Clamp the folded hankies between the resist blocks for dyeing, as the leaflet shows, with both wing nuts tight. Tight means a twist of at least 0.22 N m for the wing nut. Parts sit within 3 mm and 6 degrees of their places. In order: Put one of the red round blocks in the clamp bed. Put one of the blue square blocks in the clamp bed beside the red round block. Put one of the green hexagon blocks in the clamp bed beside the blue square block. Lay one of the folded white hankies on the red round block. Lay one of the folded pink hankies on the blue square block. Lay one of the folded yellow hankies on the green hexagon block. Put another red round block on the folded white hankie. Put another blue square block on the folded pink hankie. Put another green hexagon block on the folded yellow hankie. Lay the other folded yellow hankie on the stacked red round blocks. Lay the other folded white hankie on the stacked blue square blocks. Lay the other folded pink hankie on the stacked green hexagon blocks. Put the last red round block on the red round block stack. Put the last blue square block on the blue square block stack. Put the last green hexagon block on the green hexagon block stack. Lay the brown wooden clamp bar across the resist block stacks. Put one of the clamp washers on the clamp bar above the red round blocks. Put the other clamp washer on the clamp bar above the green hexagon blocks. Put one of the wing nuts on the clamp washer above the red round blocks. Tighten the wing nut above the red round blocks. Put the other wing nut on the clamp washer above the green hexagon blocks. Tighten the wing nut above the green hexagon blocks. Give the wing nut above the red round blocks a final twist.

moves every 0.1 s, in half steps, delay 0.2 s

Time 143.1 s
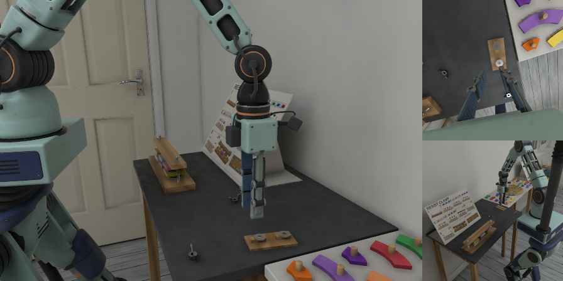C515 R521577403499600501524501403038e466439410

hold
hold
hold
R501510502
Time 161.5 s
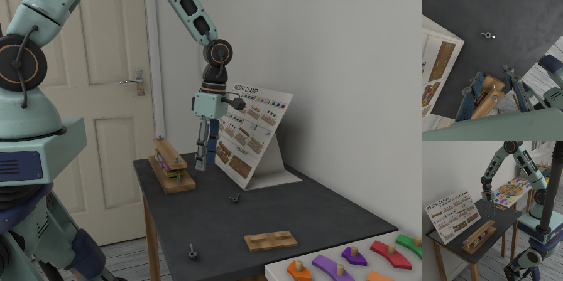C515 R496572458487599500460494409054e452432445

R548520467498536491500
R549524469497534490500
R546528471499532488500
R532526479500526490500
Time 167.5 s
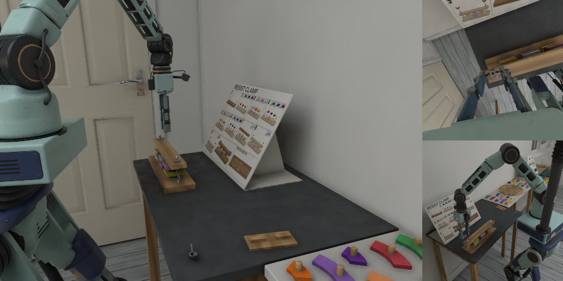C515 R456563536500600500529500404039e427437475

R474506492
R484508495
R494508499
R500510500
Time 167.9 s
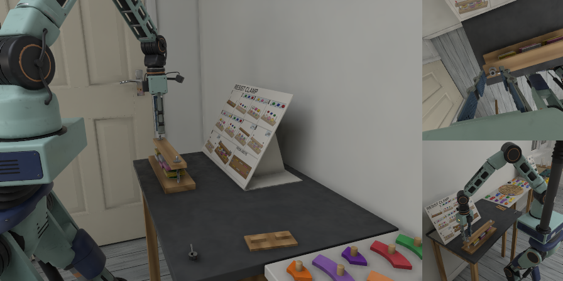C515 R451565535500600500529500404039e424436475

R500508500
R500508500
R500506500
hold
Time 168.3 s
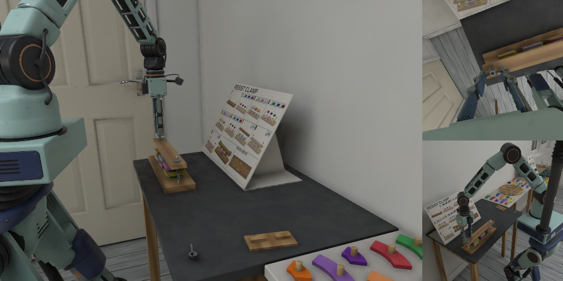C515 R451566535500600500529500404039e425437475

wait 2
R500504500
R498510501
R498512501
R498512501500506500500
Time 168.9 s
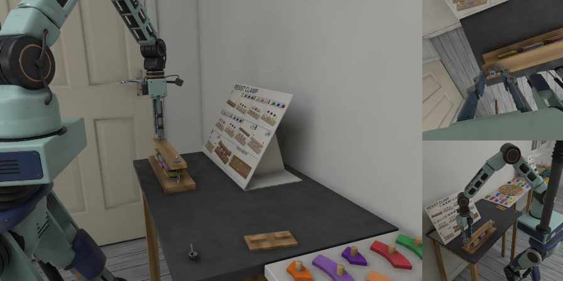C515 R451567535500600500529500404039e425437476

R498514501500534500500
R498512501501564502500
R498508501501578502500
R498508501500582500500
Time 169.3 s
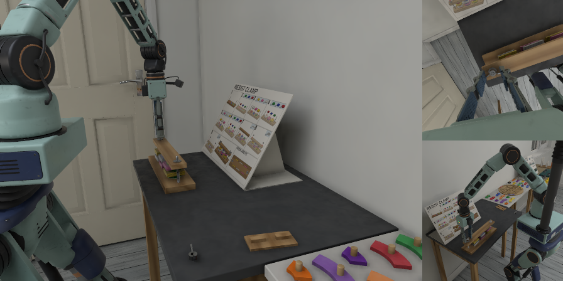C515 R451568535500600500518500402039e424438477

R498508501500582500500
R498506501500582500500
R497506502500582500500
R497506502500576500515
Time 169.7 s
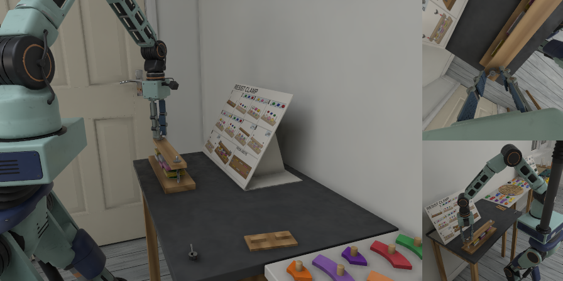C515 R451568535499600500460500408039e419438479

R497506502500548500511
hold
hold
R500500503
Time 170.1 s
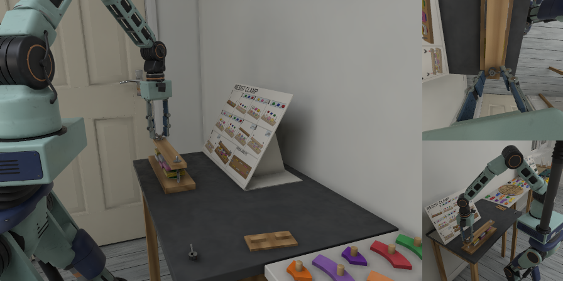C515 R450569535499600500421500439049e415439481

R491498514
R481494524
R481494524
R488498517499502498460
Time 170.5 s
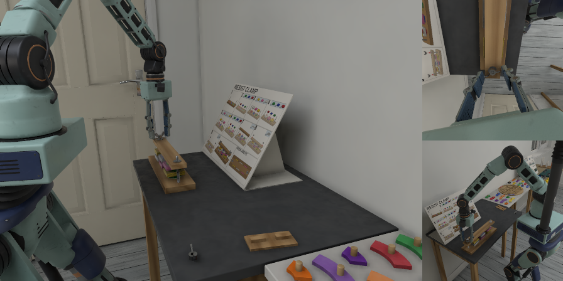C515 R450569536499600500420500440050e414440482

R494500509500500500460
R498500504500500500460
R500500500500500500462
hold
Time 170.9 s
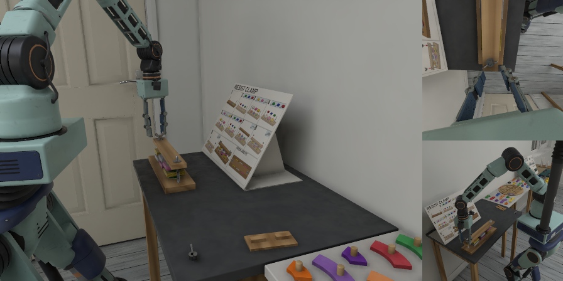C515 R447568540500600500420500440039e412441483

hold
R504500499
R521500504
R535500507
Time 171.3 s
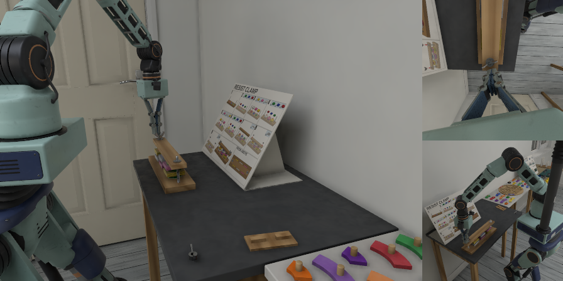C515 R447568540500600500420500440000e412441483

R540500497
R538500481
R529500469
R519502456
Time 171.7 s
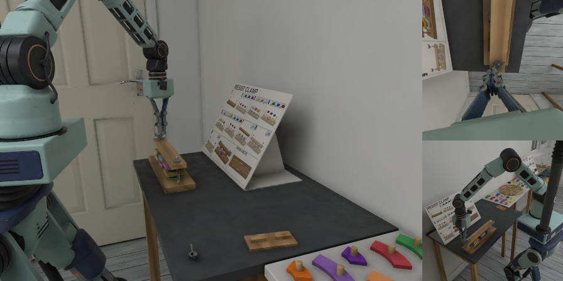C515 R453568540500600500420500440000e415442484

R498502454
R482500459
R467502469
R457502482498500501500
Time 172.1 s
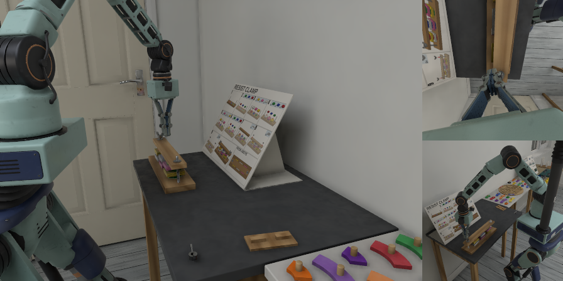C515 R457568533500600500420500440000e417439480

R452500503
R459500518
R469502533e478512517
R482502543
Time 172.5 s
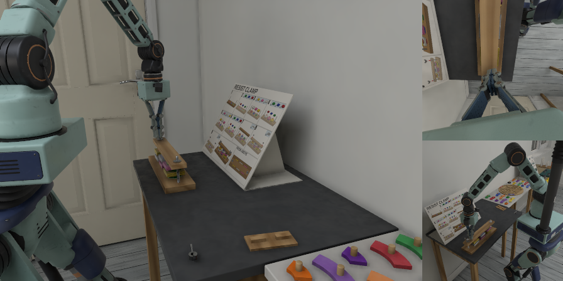C515 R449568529500600500420500440000e414436478

R502500546
R518500541
R533502531
R544502519
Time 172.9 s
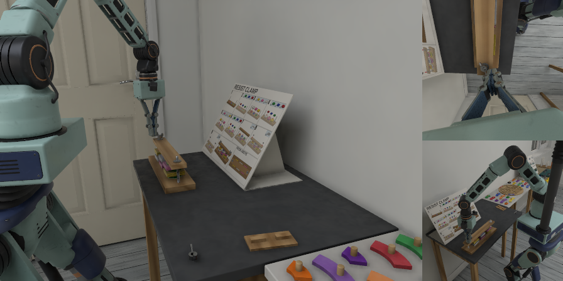C515 R445568537500600499420499440000e410439482

R547500500
R542500483
R531500467
R521500457
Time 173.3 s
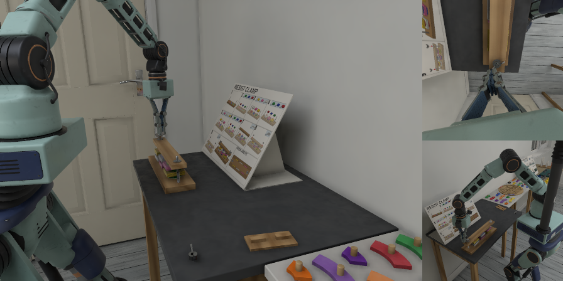C515 R452569541499600499420499440000e415443485

R501500454
R482500459
R468502467
R457502479
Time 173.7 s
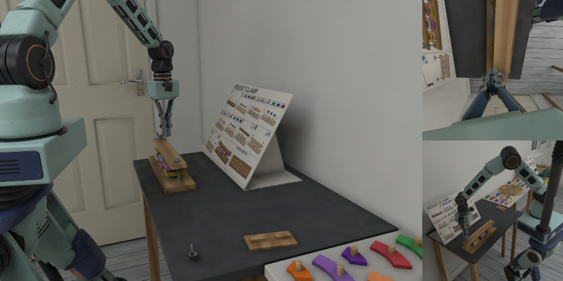C515 R457569533500600500420500441000e417440481

R454502502
R459500518
R470500530
R479500543
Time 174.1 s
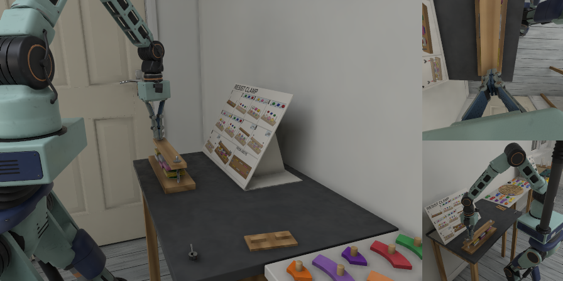C515 R449569529500600500420500440000e413436478

R499502546
R517502542
R531502532
R543502521
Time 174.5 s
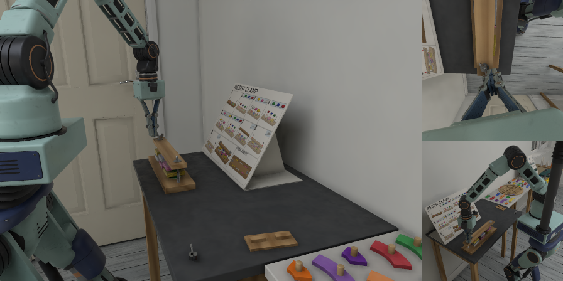C515 R445569536500600499420499440000e411439482

R546500501
R542500486
R533500471
R523500458
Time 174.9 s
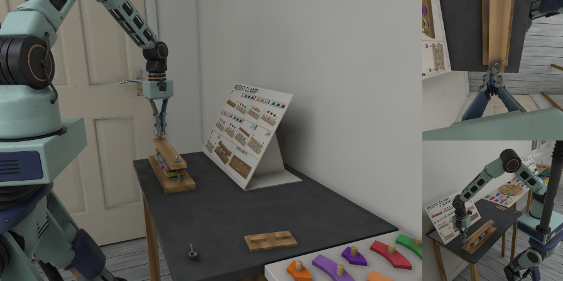C515 R452569541499600499420499440000e415443485

R503500453
R483500458
R468502467
R459504478
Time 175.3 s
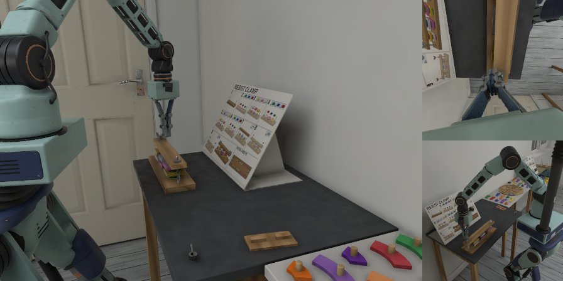C515 R457569533499600500420500441000e417440481

R453502497
R458500517
R465500531
R477500542
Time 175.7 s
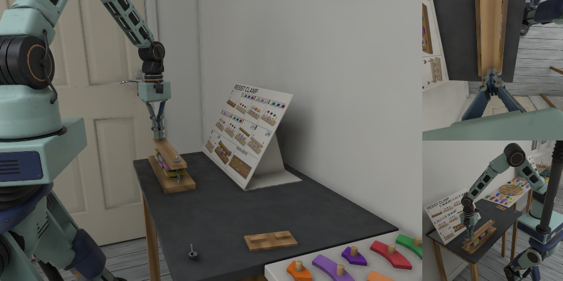C515 R449569529500600500420500441000e414437478

R497500547
R515502541
R529502533
R541502522
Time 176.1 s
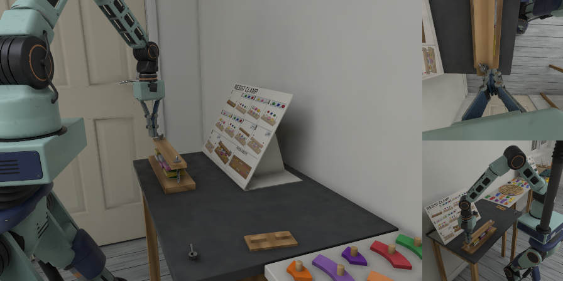C515 R445569536500600499420499440000e411439482

R547500503
R544500485
R534500472
R523500461
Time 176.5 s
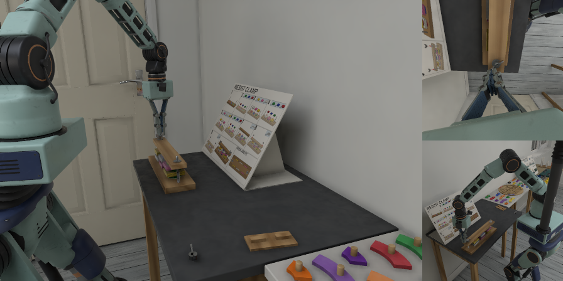C515 R452570541499600499420499440000e415443485

R504500455
R486500458
R471502464
R461506474
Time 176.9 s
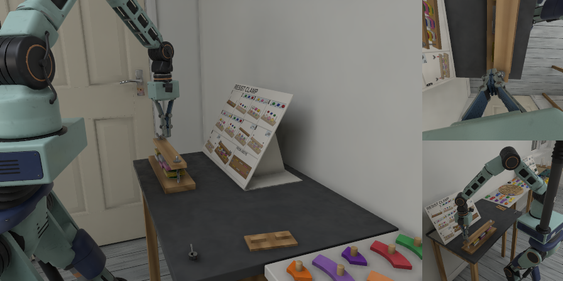C515 R457569534500600500420500440000e418440481

R470502487
hold
hold
hold
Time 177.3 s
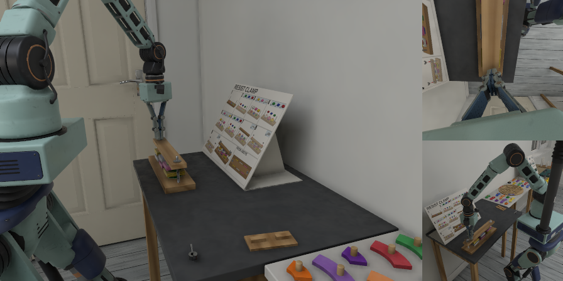C515 R451570528500600500420500440000e415437479

R498488501
R500476497500500500540
R507466475500494500540
R512468446500486500540
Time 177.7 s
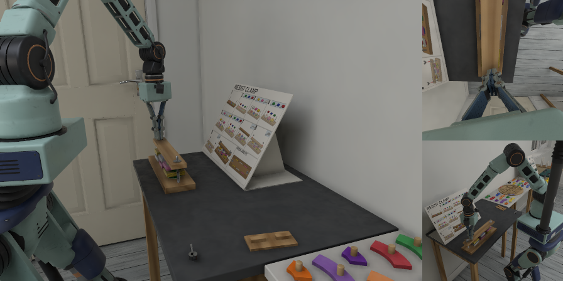C515 R451569528500600500420499440000e414436478

R522476419500482500540
R527490405500480500537
R528498397498478501500
R527500395498476501500
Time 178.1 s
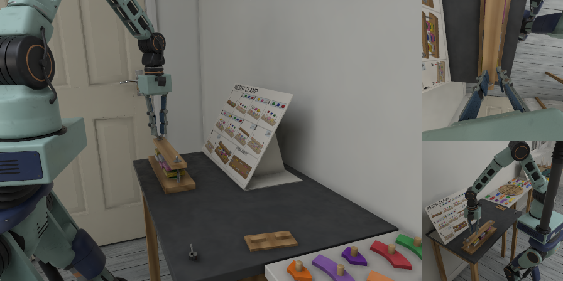C515 R454563518500600500425500434031e415430469

R526500398498478501500
R526500398499478498500
R528502397499478498500
R528500397498478501500
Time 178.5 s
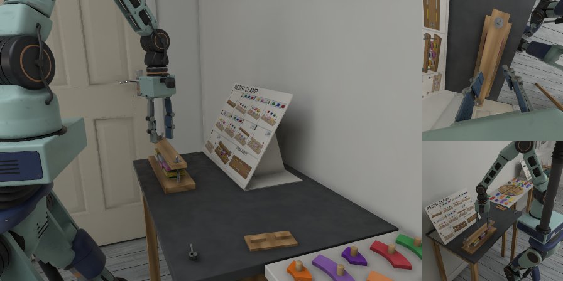C515 R460562496499600500437500422054e420423457

R528500397498478501500
R527500395497476500500
R526500398497476500500
R526502398497478500500
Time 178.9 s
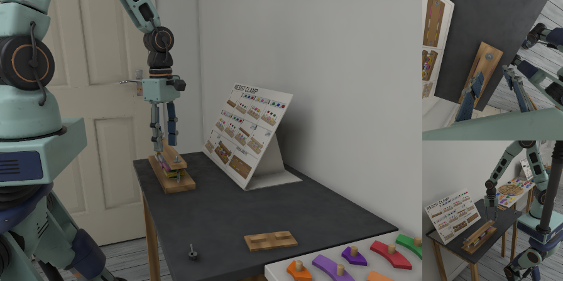C515 R466562473499600501452500413054e424420446

R528502397497478500500
R528500397499478498500
R528500397500478500500
R528500397498478501500
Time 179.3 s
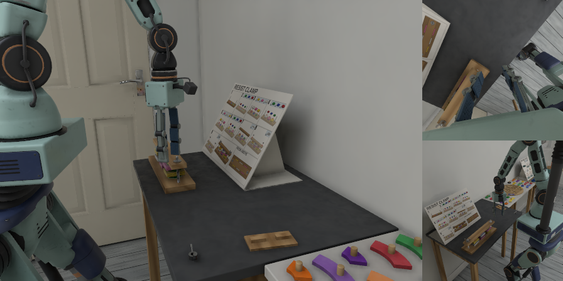C515 R472562451500600500468500405054e427418436

R528500397497478500500
R528500397497476500500
R528500394497476500500
R528502397497478500500
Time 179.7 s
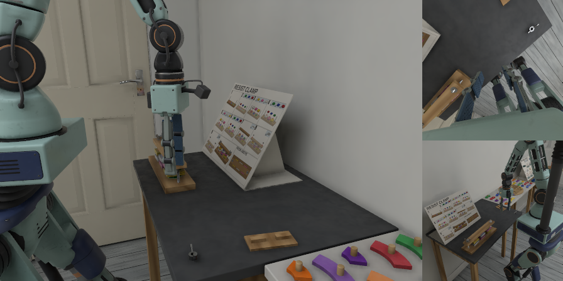C515 R478562429499600501484501401054e431418428

R528504397499478498500e533512471
R528510397499476498500
R525530407497476500500
R520552420497478500500
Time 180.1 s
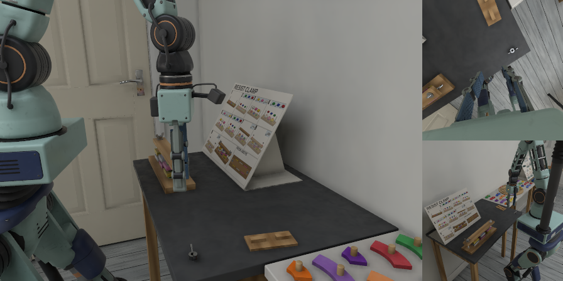C515 R485562406500600501501501400054e437420421

R513570448498480501500
R507576472500482500500
R504558492499486498500
R500534500499492498500
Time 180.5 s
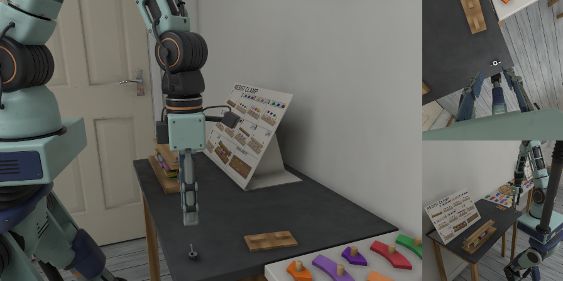C515 R489573389499600501517501402054e451427411

R500514503
hold
R500500500
hold
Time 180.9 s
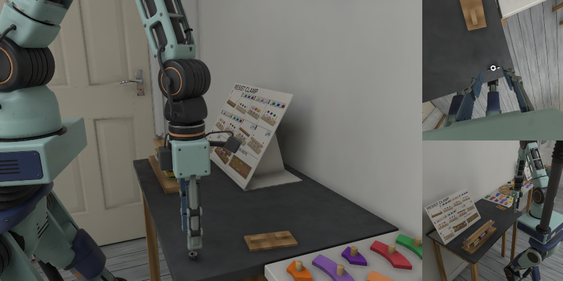C515 R490582388499600501524501403054e457432407

R500502500
R500508500499498498500
R502518499
R502530499500498500500
R503536498500498500500
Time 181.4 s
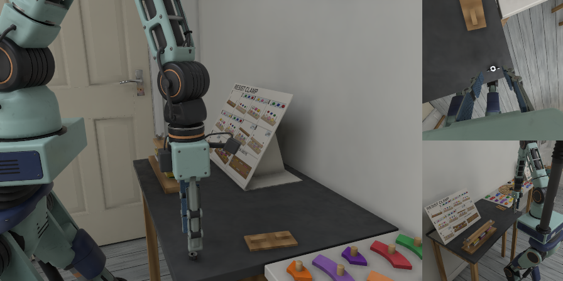C515 R490583388500600500525500403054e458433407

R502528499
R500516500
R500508500
hold
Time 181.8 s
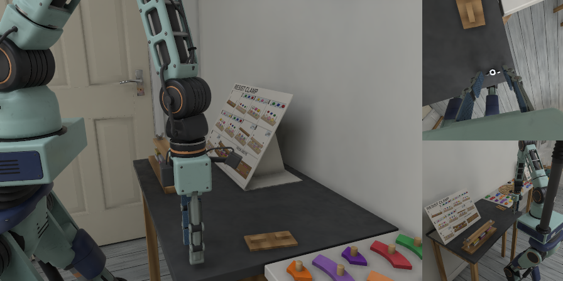C515 R490589388500600500526500403054e462437404

hold
R500500500500500500479
hold
hold
hold
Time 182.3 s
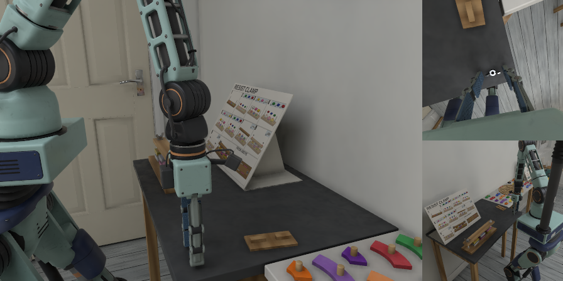C515 R490590388500600500526500403054e463438404

hold
hold
R500498500500500500492
R500488500
R500474503
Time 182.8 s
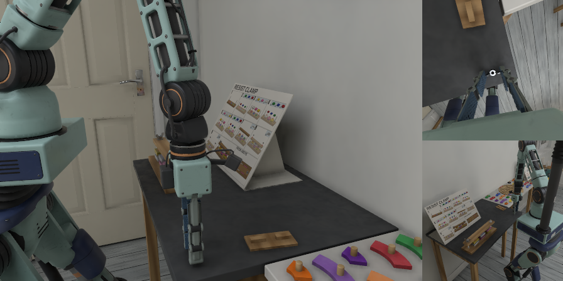C515 R490590388500600500526500403039e463438404

R498458521
R495450546
R490456574
R490466594500498500500
